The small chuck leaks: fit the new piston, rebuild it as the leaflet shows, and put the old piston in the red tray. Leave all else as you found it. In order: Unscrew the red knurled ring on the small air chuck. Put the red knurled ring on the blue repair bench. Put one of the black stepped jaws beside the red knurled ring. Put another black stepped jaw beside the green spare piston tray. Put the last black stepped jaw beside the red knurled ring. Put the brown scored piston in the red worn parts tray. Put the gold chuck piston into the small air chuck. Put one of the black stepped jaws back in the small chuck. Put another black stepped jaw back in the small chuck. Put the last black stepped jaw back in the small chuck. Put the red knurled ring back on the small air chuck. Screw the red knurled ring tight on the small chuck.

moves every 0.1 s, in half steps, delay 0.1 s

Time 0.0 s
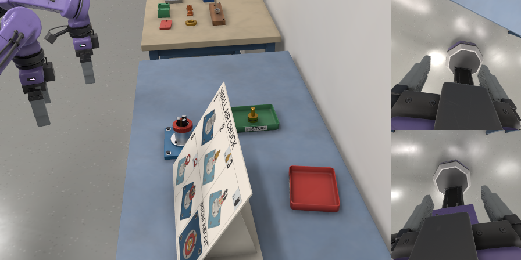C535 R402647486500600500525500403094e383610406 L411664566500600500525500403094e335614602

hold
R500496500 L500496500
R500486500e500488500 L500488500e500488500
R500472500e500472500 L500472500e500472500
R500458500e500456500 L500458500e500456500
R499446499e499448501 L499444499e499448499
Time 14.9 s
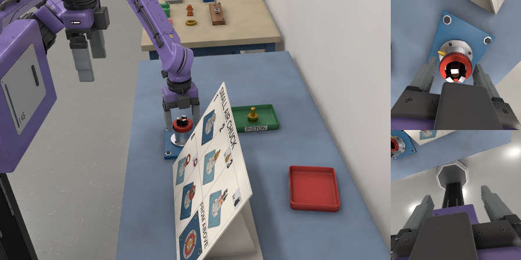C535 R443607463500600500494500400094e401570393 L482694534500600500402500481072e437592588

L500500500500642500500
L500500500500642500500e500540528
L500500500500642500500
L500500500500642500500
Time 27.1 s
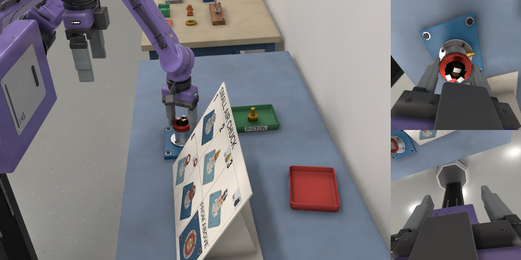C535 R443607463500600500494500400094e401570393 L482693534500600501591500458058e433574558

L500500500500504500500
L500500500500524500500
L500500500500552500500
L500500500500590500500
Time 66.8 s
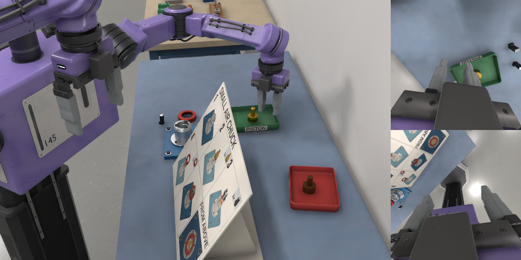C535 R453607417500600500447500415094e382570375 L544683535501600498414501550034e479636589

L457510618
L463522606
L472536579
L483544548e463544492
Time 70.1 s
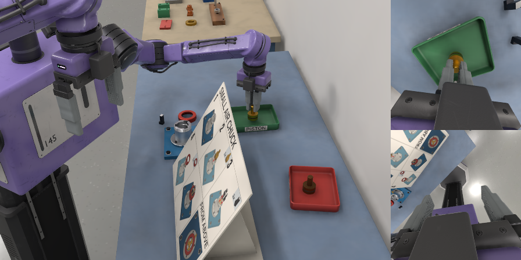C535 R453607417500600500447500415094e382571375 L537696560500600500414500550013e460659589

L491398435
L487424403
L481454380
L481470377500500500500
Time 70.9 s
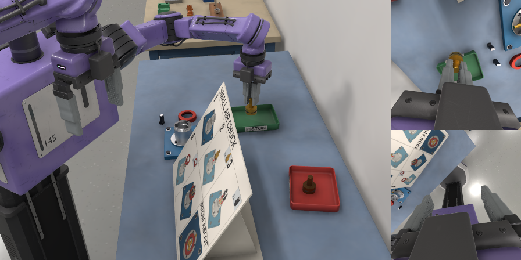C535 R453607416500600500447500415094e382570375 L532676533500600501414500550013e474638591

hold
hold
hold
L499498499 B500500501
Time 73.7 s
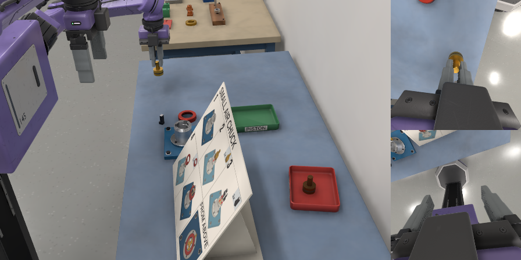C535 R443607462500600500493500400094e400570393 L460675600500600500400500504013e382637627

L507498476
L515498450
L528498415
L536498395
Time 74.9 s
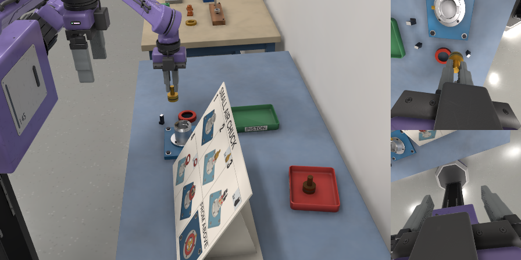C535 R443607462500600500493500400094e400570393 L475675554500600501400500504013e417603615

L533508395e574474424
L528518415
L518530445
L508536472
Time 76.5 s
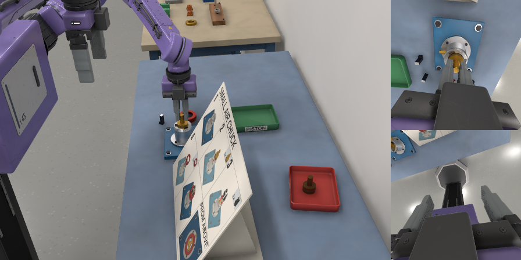C535 R443607462500600500493500400094e400570393 L482687534500600500400500504013e436601597

L500524500
L500514500
hold
hold
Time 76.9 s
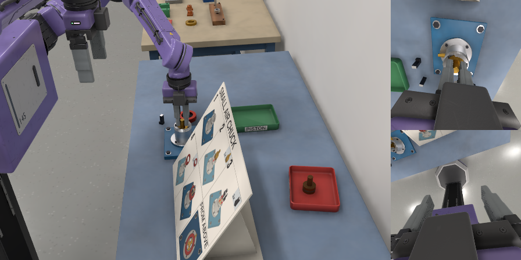C535 R443607462500600500493500400094e400570392 L482691534500600500400500504013e437603597

L499502499500500500514
hold
hold
L500500500
L500494500
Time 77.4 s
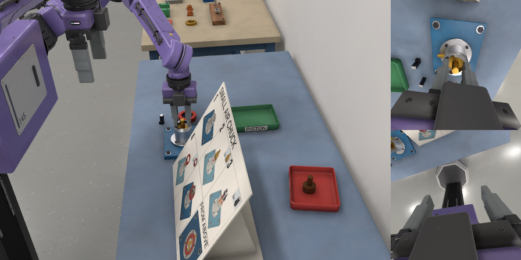C535 R443607462500600500493500400094e400570392 L481691534500600500400500504027e437604597

L500470500
L503444503
L513430518500502500500
L527438538500508500500
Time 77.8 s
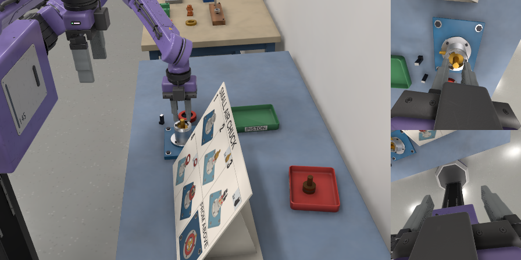C535 R443607462500600500493500400094e400570392 L482685534500600500400500504027e436602598

L551466567500514500500e482512527
L571496590500520500500
L583518607500522500500
L583532607500524500500
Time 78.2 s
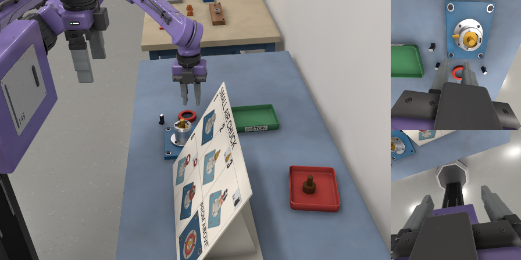C535 R443607462500600500493500400094e400570392 L491680546500600500401500513027e433602602

L570556591500520500500
L554578570501514499500
L533582544501508499500e514544497
L517568522e511536497
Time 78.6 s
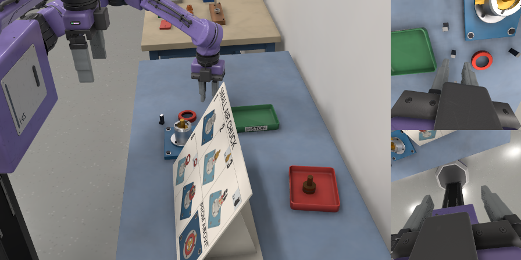C535 R443607462500600500493500400094e400570392 L503690561499600500403499524027e434609603

L506542506
hold
hold
hold
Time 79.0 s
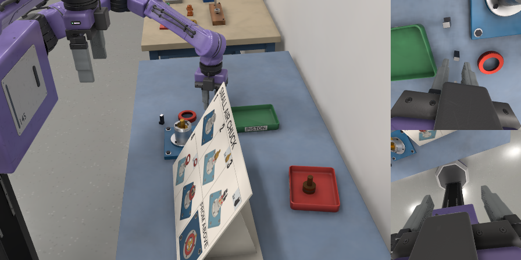C535 R443607463500600500493500400094e400570393 L504697563500600500403500525027e436613602

hold
L500520500
L500540500
L500550500
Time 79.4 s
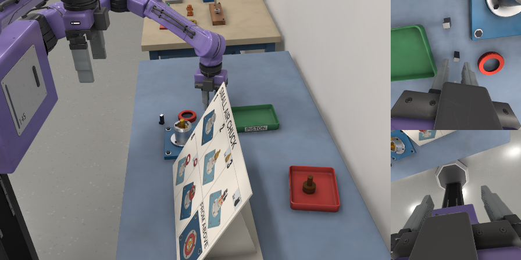C535 R443607462500600500493500400094e400570393 L504699563500600500403500525027e436614602

L500542500
L500524500
hold
hold
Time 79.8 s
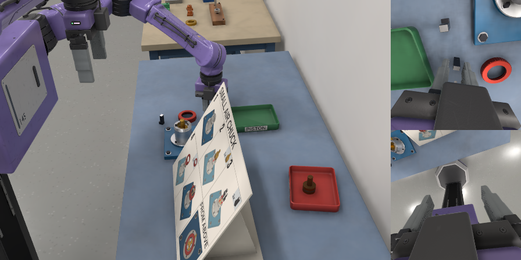C535 R443607462500600500493500400094e400570393 L504705563500600500403500525027e438616601

hold
L500500500500500500473
hold
hold
hold
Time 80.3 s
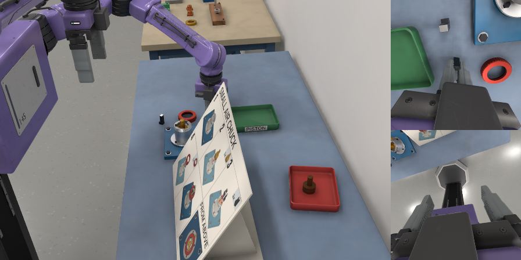C535 R443607462500600500493500400094e400570393 L504705563500600500403500525011e438616601

L499484499
L499458499
L496422496e485472513
L491394489e477458514
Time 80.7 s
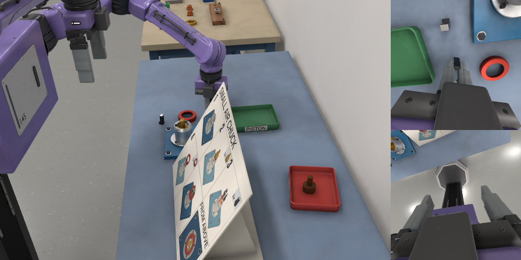C535 R443607462500600500493500400094e400570393 L504701563500600500403500525011e437615601

L474386469500506500500e475454514
L453402442500516500500e482458507
L431430419501524501500e484464504
L419454403500528503500e493470496
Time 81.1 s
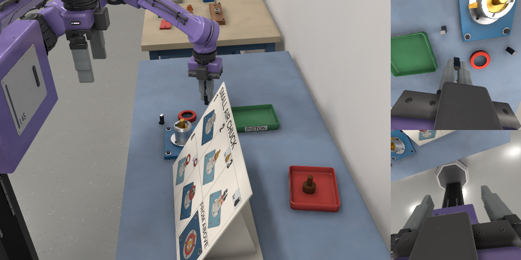C535 R443607463500600500493500400094e400570393 L499683556501600500405501530011e433608604

L421478406500526503500e501478490
L433504420500520503500
L453528442499514501500
L473544468
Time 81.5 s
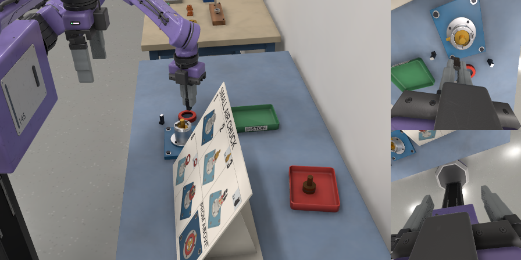C535 R443607462500600500493500400094e400570393 L486680541500600500410500544011e433604603

L489542486
L497526497
hold
hold
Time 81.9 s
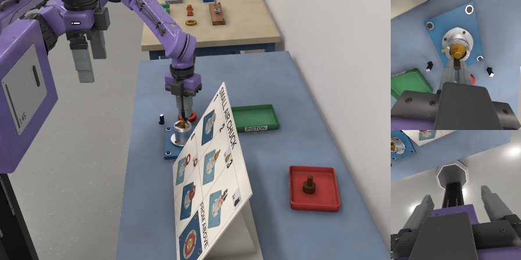C535 R443607463500600500493500400094e400570393 L484686538500600500411500546011e434605601

hold
L499504499
L499510499
L499514499
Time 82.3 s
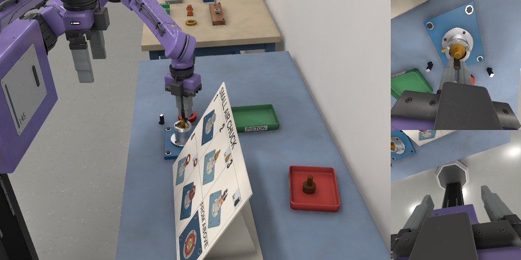C535 R443607462500600500493500400094e400570392 L484687538500600500411500546011e435606601

L500514500
L500514500
L500516500
L500512500
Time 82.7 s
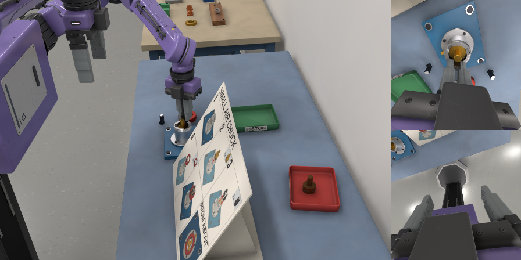C535 R443607462500600500493500400094e400570392 L484689538500600499411500546011e435606601

hold
hold
L500500500500500500511
hold
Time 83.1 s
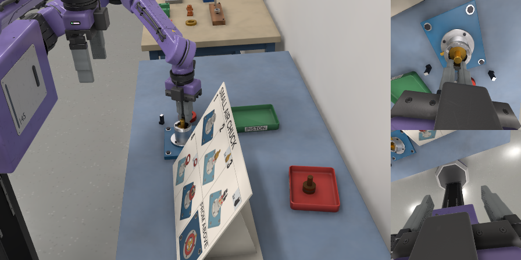C535 R443607462500600500493500400094e400570392 L484690538500600500411500546011e435607601

hold
hold
L500496500
L500476500
L500450500500500500504e490486504
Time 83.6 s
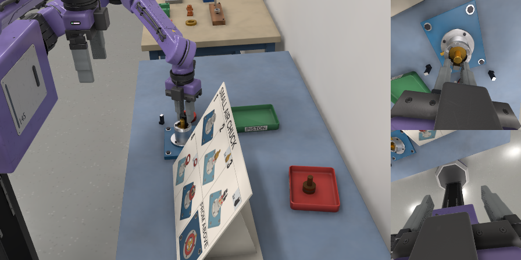C535 R443607462500600500493500400094e400570392 L484690538500600500411500546022e435607601

L507432501e487478504
L516430504500496500500e492478500
L531452508500482500500e501482490
L544480510501468501500e513490482
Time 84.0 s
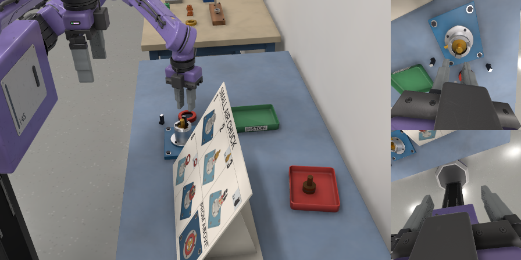C535 R443607462500600500493500400094e400570393 L485679539500600499410500544026e433603602

L562508514501454501500
L574522516501446501500
L574532516500442500500
L564538515501444499500
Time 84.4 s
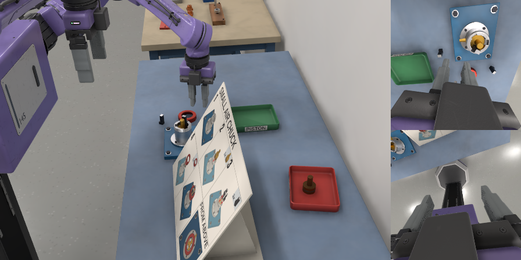C535 R443607462500600500493500400094e400570393 L496680541499600500402499518026e437602597

L552558512500460497500
L544578510500478497500e529540473
L530580507e524544481
L516566504e515536490
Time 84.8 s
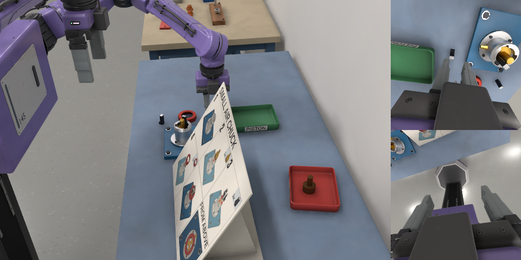C535 R443607462500600500493500400094e400570393 L506690543500600500400500496026e442606591

L506538503e507518496
L500516500e503510500
hold
hold
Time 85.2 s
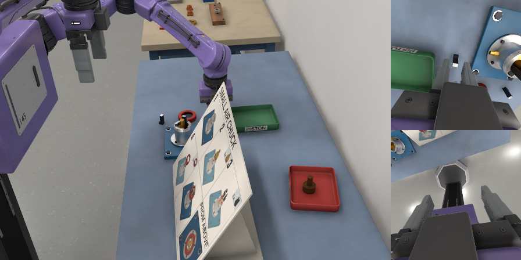C535 R443607462500600500493500400094e400570393 L507697543500600500400500496026e444611589

hold
L500522500
L500540500
L499548501
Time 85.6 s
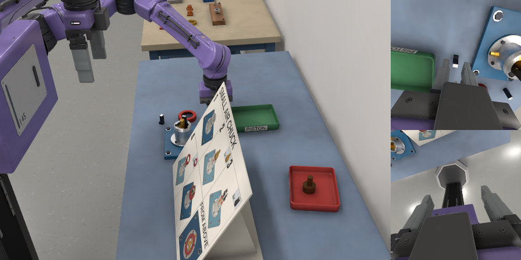C535 R443607462500600500493500400094e400570393 L507699543500600500400500496026e444611590

L500540500500498500500
L500524500
L500512500500500500474
hold
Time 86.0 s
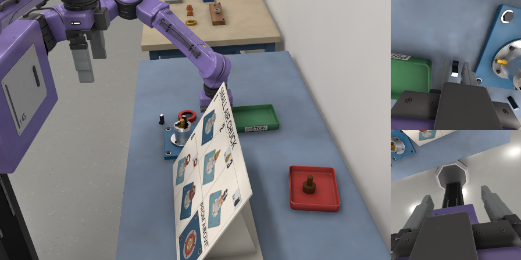C535 R443607462500600500493500400094e400570393 L507705543500600500400500495026e446614588

hold
hold
L500496500
L500474500
L499448499
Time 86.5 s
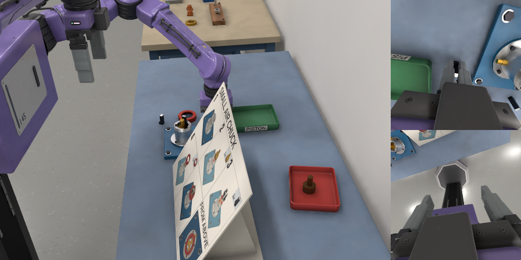C535 R443607462500600500493500400094e400570393 L507705543500600500400500495011e446614588

L494414497e486464514
L487396493501498501500e479454516
L474394486501488501500e477448514
L460408475501474501500e476444510
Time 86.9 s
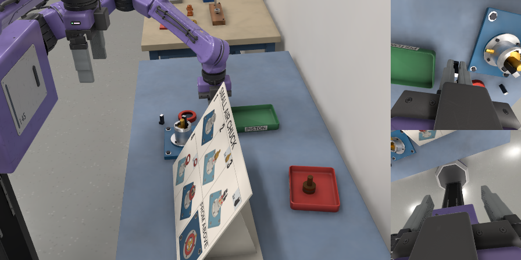C535 R443607462500600500493500400094e400570393 L506691543501600500400501494011e443609590

L443428464500460503500
L433444457499450501500
L425456454499446501500
L425464454500446500500
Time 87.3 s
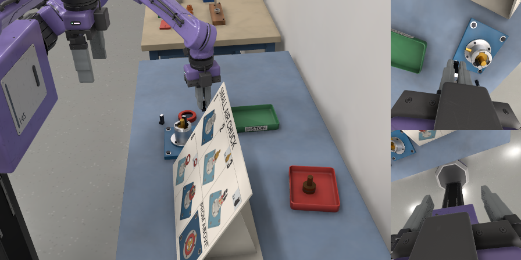C535 R443607462500600500493500400094e400570393 L496678537501600500404501471011e439599592

L435480461500456503500
L452502469500466503500
L470532482e506504494
L484554493e513520496
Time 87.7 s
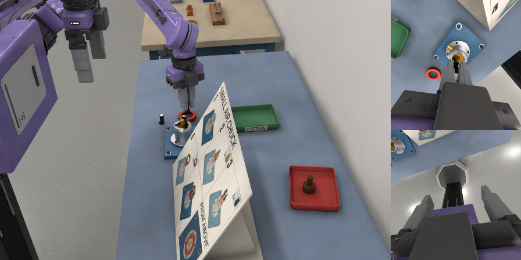C535 R443607462500600500493500400094e400570393 L486675530500600500415500448011e435591591

L493562499e516528498
L497554503
L499532501
hold
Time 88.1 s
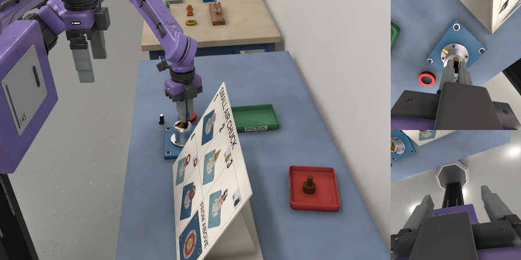C535 R443607463500600500493500400094e400570393 L484685530500600500416500446011e438595590

L499502499
hold
hold
L500504500
L499508501
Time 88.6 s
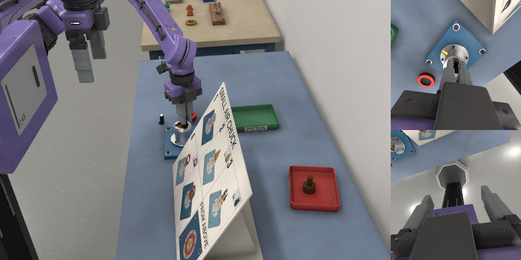C535 R443607462500600500493500400094e400570393 L484686530500600500416500446011e438595590

L499512501
L499514501
L500516500
L500518500
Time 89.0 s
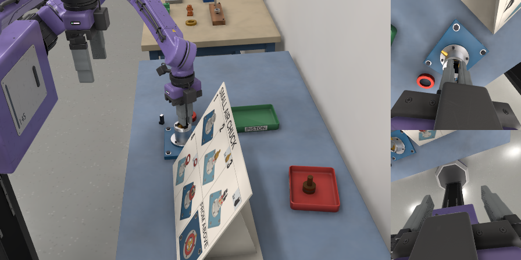C535 R443607462500600500493500400094e400570393 L484688530500600500416500446011e438596590

L500514500
hold
hold
hold
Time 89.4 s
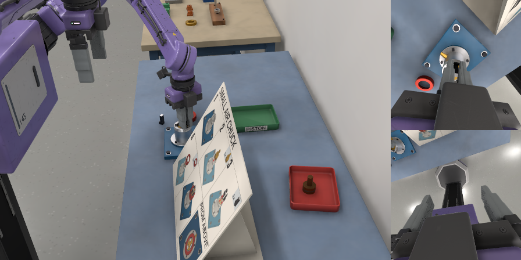C535 R443607462500600500493500400094e400570393 L484691530500600500416500446011e439597590

L500500500500498500511
hold
hold
hold
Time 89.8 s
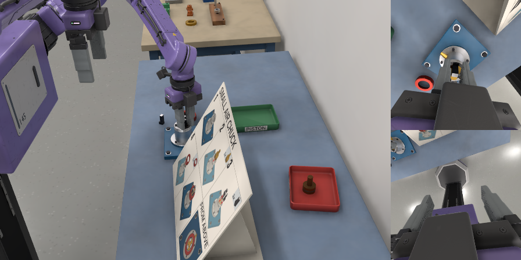C535 R443607462500600500493500400094e400570393 L484691530500600500416500446022e439597590

L500486500
L500460500
L497436506500500500504e479476516
L489424514500498500500e469474526
L473440536500488500500
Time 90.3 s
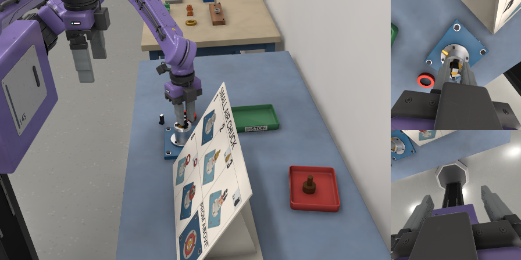C535 R443607462500600500493500400094e400570393 L484685530500600500416500446026e437594591

L457470561500472500500
L441500588501458501500
L432518604501450501500e420512584
L429526607501448501500e414526587
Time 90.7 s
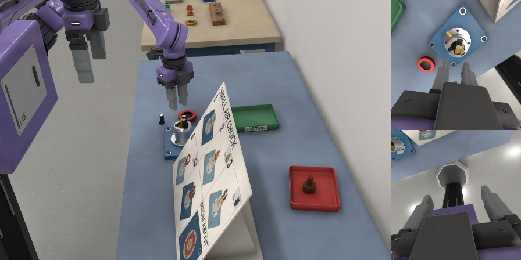C535 R443607462500600500493500400094e400570392 L478678539501600500424500435026e428591600

L431532598501444501500e413538583
L440546584501452501500e426544567
L451570567501468501500e447552551
L465582547e473548533
